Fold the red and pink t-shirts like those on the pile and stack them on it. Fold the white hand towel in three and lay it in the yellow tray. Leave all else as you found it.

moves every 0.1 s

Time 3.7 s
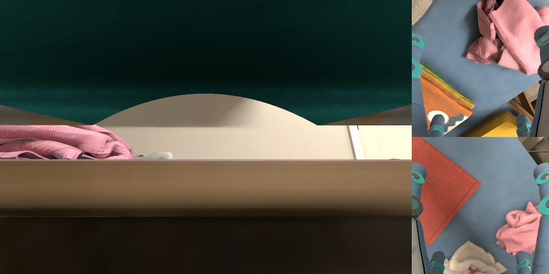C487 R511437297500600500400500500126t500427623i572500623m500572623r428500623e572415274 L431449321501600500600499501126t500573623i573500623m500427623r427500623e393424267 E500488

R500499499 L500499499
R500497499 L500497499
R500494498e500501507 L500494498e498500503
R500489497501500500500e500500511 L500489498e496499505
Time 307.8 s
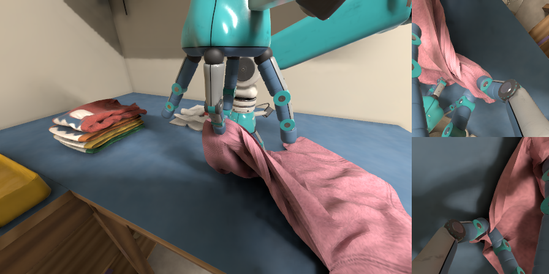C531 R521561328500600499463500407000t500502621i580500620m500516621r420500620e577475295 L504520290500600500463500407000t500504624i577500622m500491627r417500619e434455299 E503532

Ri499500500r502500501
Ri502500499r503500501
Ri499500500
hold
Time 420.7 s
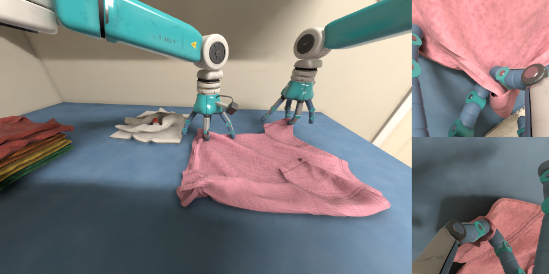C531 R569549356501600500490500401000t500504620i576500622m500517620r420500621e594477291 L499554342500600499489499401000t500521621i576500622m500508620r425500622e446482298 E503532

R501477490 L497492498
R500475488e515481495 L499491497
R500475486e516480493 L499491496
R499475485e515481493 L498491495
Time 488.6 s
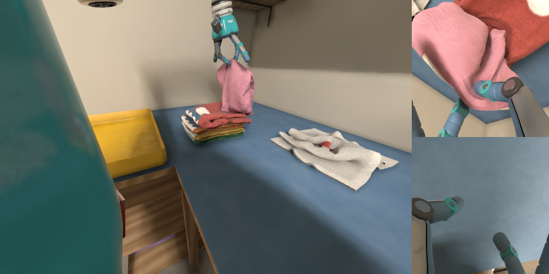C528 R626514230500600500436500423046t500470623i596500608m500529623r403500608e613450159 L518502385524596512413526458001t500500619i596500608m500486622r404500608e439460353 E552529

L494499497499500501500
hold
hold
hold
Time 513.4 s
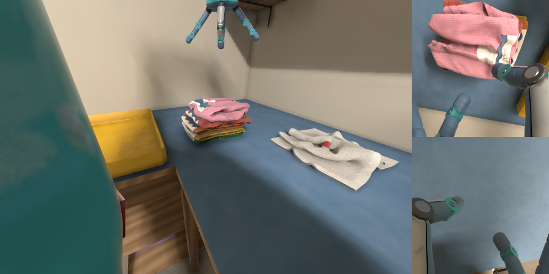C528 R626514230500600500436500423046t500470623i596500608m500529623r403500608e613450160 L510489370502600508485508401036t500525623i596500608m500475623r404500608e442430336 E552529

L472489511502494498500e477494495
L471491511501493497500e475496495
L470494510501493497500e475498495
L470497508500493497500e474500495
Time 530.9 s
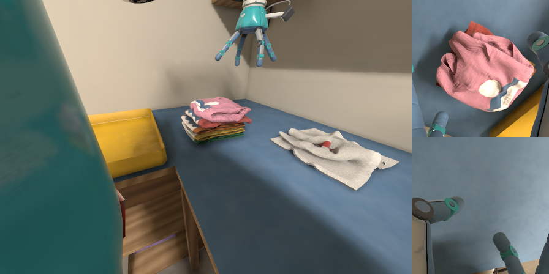C528 R626514230500600500436500423046t500470623i596500608m500529623r403500608e613449160 L530501373500600500527500404118t500566623i595500610m500434623r404500609e462458352 E552529

L499504506500499501500t500487500m500511500
L499507508500498501500m500511500
L498508509500498501500t500493500m500511500
L498510510499498501500t500496500m500511500
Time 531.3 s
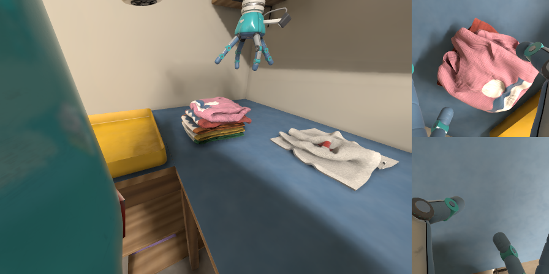C528 R626514230500600500436500423046t500470623i596500608m500529623r403500608e613449160 L530504376499600500529500404094t500553623i594500610m500446623r404500609e463459353 E552529

L498511511499497501500t500497500i502500498m500511500
L498513512500496501500t500495500m500511500
L498515513500496501500t500493500m500511500
L498517513500496501500t500492500m500505500
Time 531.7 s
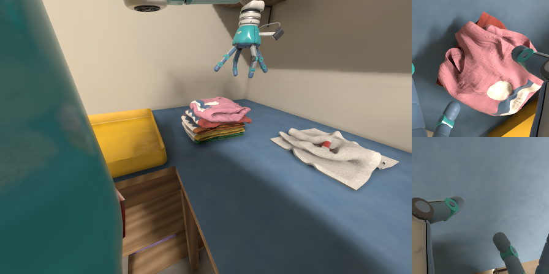C528 R626514230500600500436500423046t500470623i596500608m500529623r403500608e613449160 L529509381497600499533500406078t500549623i594500610m500457623r404500609e465462353 E552529

L498519513500496501500t500492500m500505500
L498520512500496502500t500491500
L498521510499496502500t500494499i501500499m500513498r501500501
L499522508499496501500t500497500i502500498m500502500r499500500
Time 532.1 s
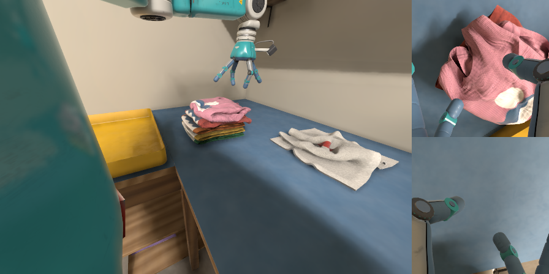C528 R626514230500600500436500423046t500470623i596500608m500529623r403500608e613449160 L529518386495600498539500408062t500539624i594500610m500463623r404500609e469467352 E552529

L499521507500496501500t500492499m500510498r501500501
L499520505t500499500i503500497m500496500r500500499
L499519503500499500500
L500517502i502500498m500494501r498500498
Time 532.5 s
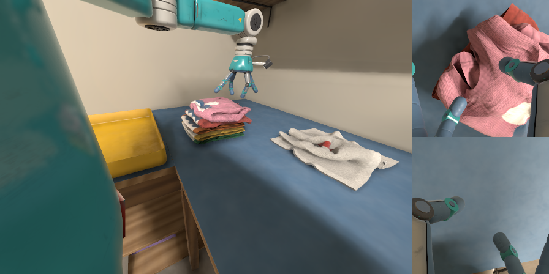C528 R626514230500600500436500423046t500470623i596500608m500529623r403500608e613449160 L528528389494600497543500410054t500535623i594500611m500468623r406500611e471471352 E552529

L499515502
L499513501
L499511500i502500498
L500510500r497500497
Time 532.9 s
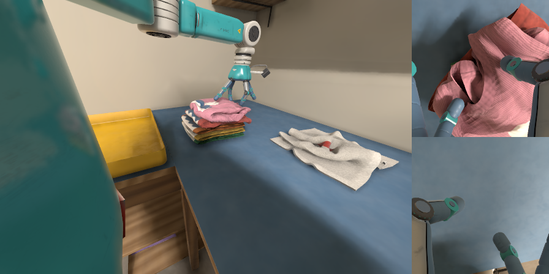C528 R626514230500600500436500423046t500470623i596500608m500529623r403500608e613449160 L528535390494600497543500410058t500536623i593500612m500465623r406500610e472475351 E552529

L500508500i502500498
Li502500498
Li504500496r497500497
hold
hold
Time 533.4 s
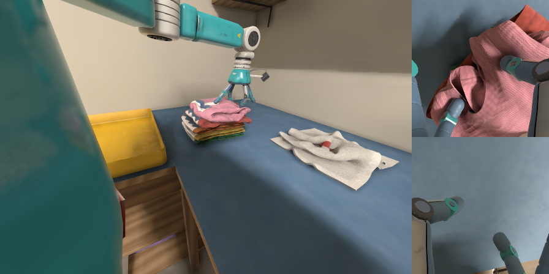C528 R626514230500600500436500423046t500470623i596500608m500529623r403500608e613449160 L528537390494600497543500410058t500536623i592500612m500465623r406500610e473476351 E552529

hold
L499499500t500504500m500496500
L499500500t500513500m500487500
L499500501t500520500m500479500
L499500501t500524500m500474500
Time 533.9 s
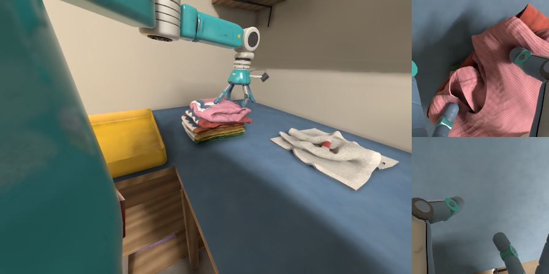C528 R626514230500600500436500423046t500470623i596500608m500529623r403500608e613449160 L528538391494600497543500410087t500551623i592500612m500450624r406500610e473476351 E552529

Lt500518500
L499499500m500489499
hold
L498499500
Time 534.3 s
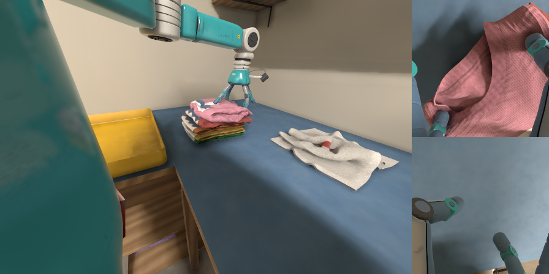C528 R626514230500600500436500423046t500470623i596500608m500529623r403500608e613449160 L528538391494600497543500410115t500564623i592500612m500436623r406500610e473476351 E552529

L498498501
hold
hold
hold
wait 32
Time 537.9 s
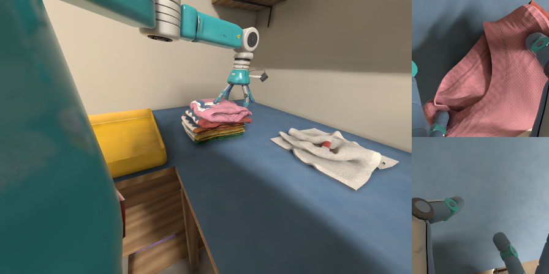C528 R626514230500600500436500423046t500470623i596500608m500529623r403500608e613449160 L528538391494600497543500410115t500565623i592500612m500436623r406500610e473476351 E552529

L499492499
L499485499501500499500
L500478499
L500475498501500498500
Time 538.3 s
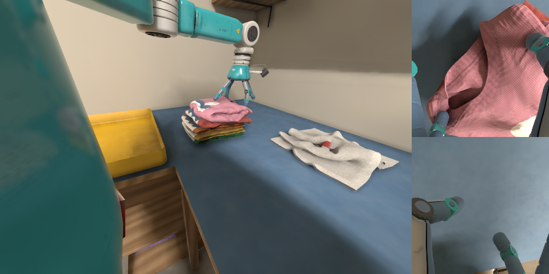C528 R626514230500600500436500423046t500470623i596500608m500529623r403500608e613449160 L528533391495600498543500410116t500565623i592500612m500436623r406500610e472474352 E552529

L501472496501502498500
L501470494501505498500
L503468488500509498500
L505469482500512498500
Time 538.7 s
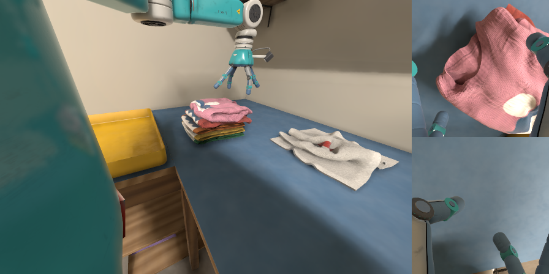C528 R626514230500600500436500423046t500470623i596500608m500529623r403500608e613449160 L529521388498600499536500407116t500565623i592500612m500436623r406500610e468468352 E552529

L507471476500514499500
L508475474501513499500
L508479474501511499500
L507484476500509499500
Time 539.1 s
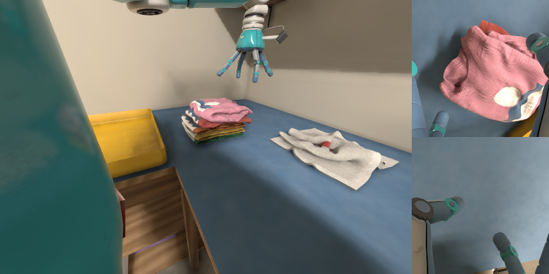C528 R626514230500600500436500423046t500470623i596500608m500529623r403500608e613449160 L533511378499600501518501402116t500565623i592500612m500436623r406500610e466463352 E552529

L506487479500507499500
L505491483500505500500
L502495489500503500500
hold
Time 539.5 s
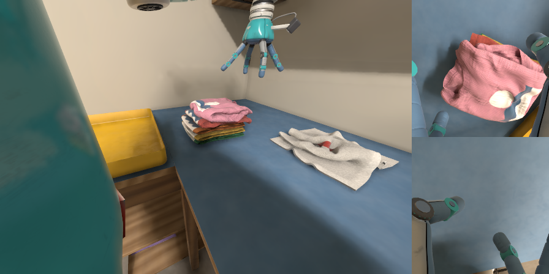C528 R626514230500600500436500423046t500470623i596500608m500529623r403500608e613449160 L535507371500600501510501401116t500565623i592500612m500436623r406500610e466461352 E552529

L499498500
hold
hold
Re502508499
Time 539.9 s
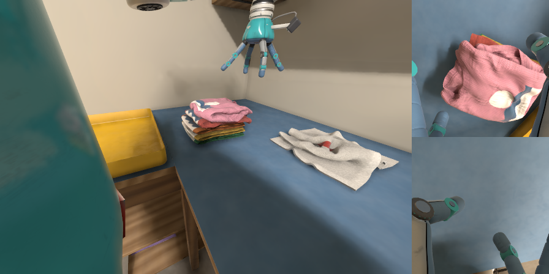C528 R626514230500600500436500423046t500470623i596500608m500529623r403500608e613449160 L535507371500600501510501401116t500565623i592500612m500436623r406500610e466461352 E552529

Re504516498
Re504518498
Re504520499 L500499499
Re503519498
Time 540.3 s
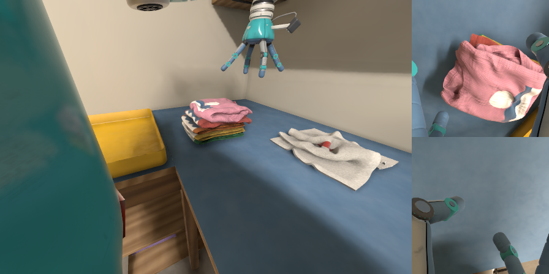C528 R626515230500600500437500423046t500470623i596500608m500529623r403500608e615457159 L535507371500600501510501400116t500565623i592500612m500436623r406500610e467461352 E552529

Re503520500
R494499507500501500500t500501500m500499500 L502499498500503500500t500491500m500509500r498500498
R486500523500503500500t500508498i498500502m500489497r502500502 L509501496500507500500t500487500m500512500
R479502535500503500500t500503500i500500501m500497500r500500501 L514504495499511500500m500512500
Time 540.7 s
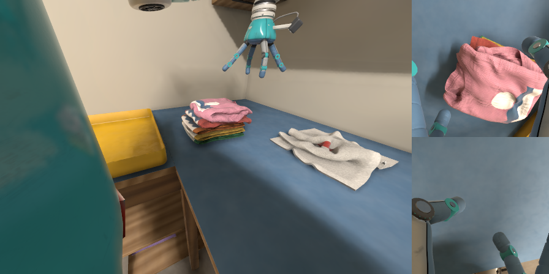C528 R623515235500600500435500424042t500472623i596500608m500527623r404500608e616462163 L537507370500600501505501400102t500558624i592500612m500442623r406500611e468462352 E552529

R476504538500504500500t500507498i499500501m500490497r501500501 L515505495499512500500t500493500m500512500
R477504536500504500500t500515494i497500502m500479491r503500502 L514505495500512500500m500512500
R478504534500504500500t500502499i500500499m500497499r500500499 L513505495501512500500t500497500m500512500
R478504534500504500500t500495502i503500498m500508503r497500498 L513506495500511500500t500495500m500512500
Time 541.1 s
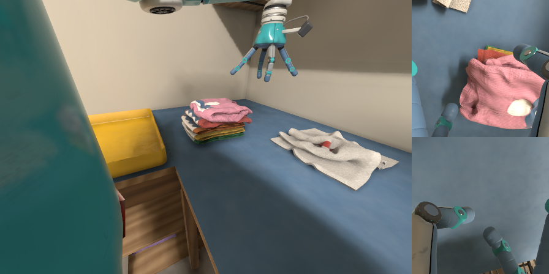C528 R614517249500600500431499427017t500483619i593500611m500513618r407500611e616465178 L543510369500600500489500401083t500551624i592500612m500454623r406500611e475463350 E552529

R479505533500504500500t500491504i503500497r497500497 L513507495500511500500t500492500m500512500
R481506532500504500500i503500497r497500497 L512507495500512499500t500491500m500512500
R482506530501504500500i502500498 L511507494500512499500t500491500m500512500
R482506529501504500500 L510508495500512500500t500488500m500505500
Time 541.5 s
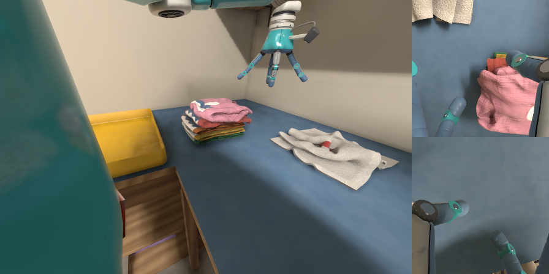C528 R605520265499600500427499432037t500475623i595500609m500525623r405500609e613467193 L549514367500600500470500405058t500541624i592500612m500469623r406500611e480465349 E552529

R483506528500504500500 L510509495500512500500t500488500m500505500
R485507527500504500500 L509508496500511500500t500487500m500504500
R486507525500504500500 L507508496500511500500t500496499m500508498
R487507523501504500500 L507509495500511500500t500489495i502500498m500520492r500500499
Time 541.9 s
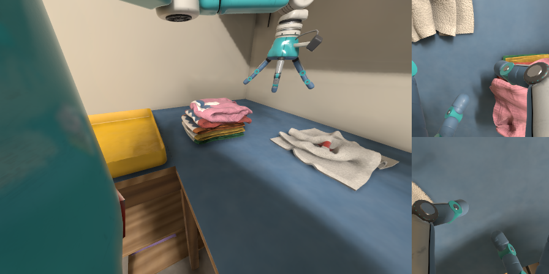C528 R599523275499600499423499436038t500475623i596500608m500526623r404500609e607470205 L553518365500600500456500410041t500528624i592500612m500474623r406500611e484468347 E552529

R488508522501504499500 L507510495500511500500t500495499i504500497m500505499r498500498
R489509522500504499500 L506511496500510500500t500489497i502500498m500510496r499500499
R489509521500504500500 L506511496500510500500t500503502i504500496m500493503r496500496
R490510521500504500500 L506512496500510500500t500504502m500491503r497500497
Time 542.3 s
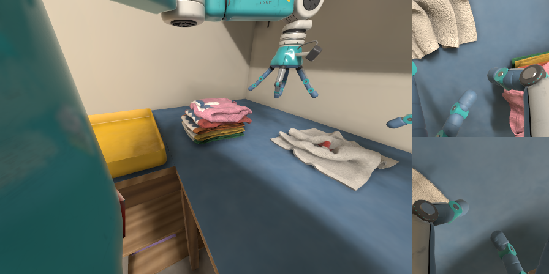C528 R594528286500600500419499442038t500475623i596500608m500526623r404500609e602472214 L557523364499600500441499419020t500519621i592500612m500485619r408500612e487470345 E552529

R490511520500503500500 L506512496500510499500i503500497
R490511519501503500500 L505513496500510499500
R490511519501504500500 L505514496500510500500
R491513518500504500500 L505514496500510500500
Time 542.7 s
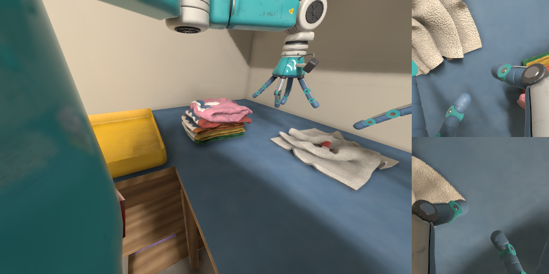C528 R590533295500600500416500446038t500475623i596500608m500526623r404500609e595476222 L559530362499600500429499429035t500525623i592500613m500476623r409500613e490474344 E552529

R492514517500504500500 L505515497500510500500
R492514516500504500500 L504516497500510500500
R493514515500504500500 L504516496500510500500
R493514514500504500500 L503516496500510499500
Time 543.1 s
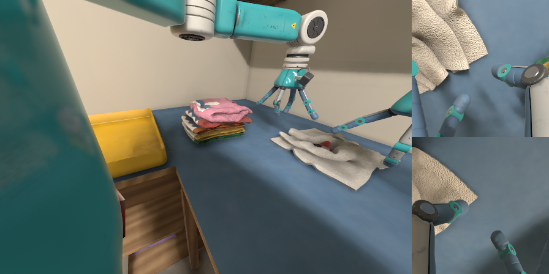C528 R587540302499600499413499451038t500475623i596500608m500526623r404500609e586479230 L562537361499600499419499441036t500525623i591500613m500476623r409500613e493477342 E552529

R494515513501504499500 L502517497500511499500
R495516512501503499500 L502518497500510500500
R496517511500503500500 L502518497500510500500
R497512508500503500500 L501514497500508500500
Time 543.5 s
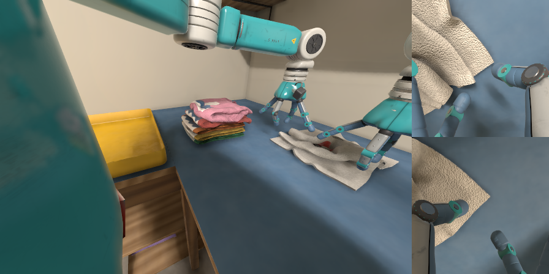C528 R585547307499600500410499456038t500475623i596500608m500526623r404500609e575483236 L563545360499600499411499454036t500525623i591500613m500476623r409500613e495482340 E552529

R497505504 L499506499
hold
L500498499
R500498499
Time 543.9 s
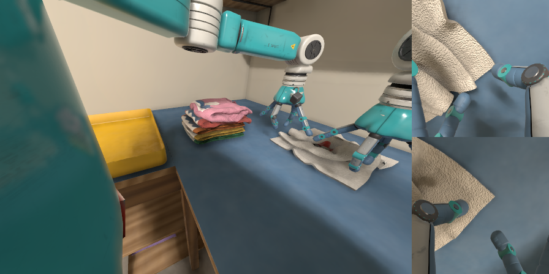C528 R584549308500600500410500457038t500475623i596500608m500526623r404500609e572484238 L563547360499600499410499457036t500525623i591500613m500476623r409500613e495483340 E552529

hold
hold
hold
E498500
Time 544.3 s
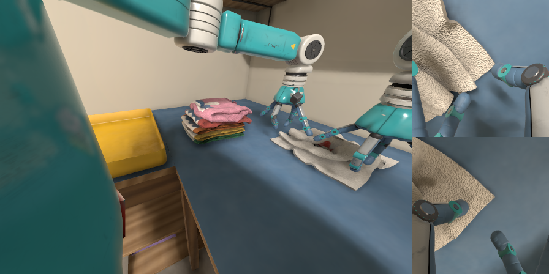C528 R584549308500600500410500457038t500475623i596500608m500526623r404500609e572484238 L563547360499600499410499457036t500525623i591500613m500476623r409500613e495483340 E552529

E482501
E453503
E418505
E389507
